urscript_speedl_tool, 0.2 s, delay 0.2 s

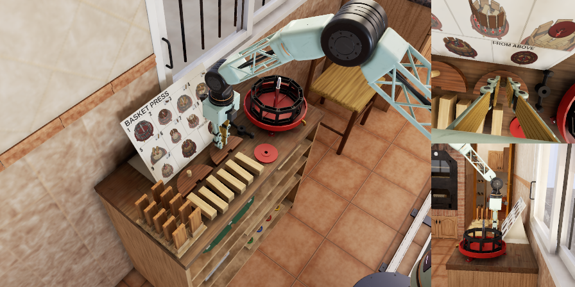R 13 1143 929, 0 100 0, 64 0 76, 17. Camera 2051, -1 78 63, 100 1 0

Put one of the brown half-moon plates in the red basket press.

speedl(in_tool([0.000, 0.004, -0.070, 0.00, 0.00, 0.00]), a=5)
rq_move(255)
